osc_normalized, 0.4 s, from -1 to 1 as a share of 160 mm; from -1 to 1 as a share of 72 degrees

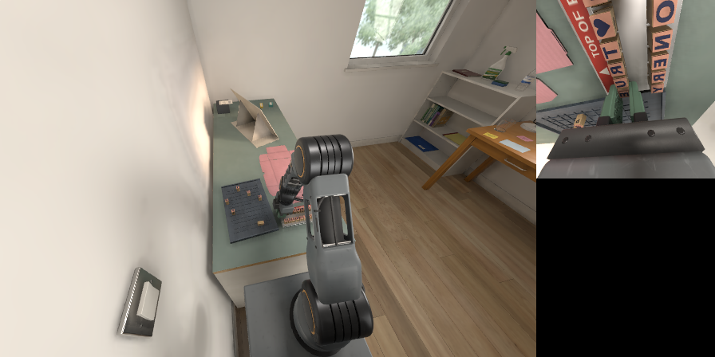R 462 -2 39, 1 12 -99, -100 -1 -1, 14. Base. Head -11 46. Camera 19 150 746, 68 -14 -72, -20 -98 0

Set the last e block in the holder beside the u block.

[-0.001, 0.000, -0.007, -0.001, -0.002, 0.001, 0.38, 0.000, 0.000, 0.000, 0.000, 0.000]
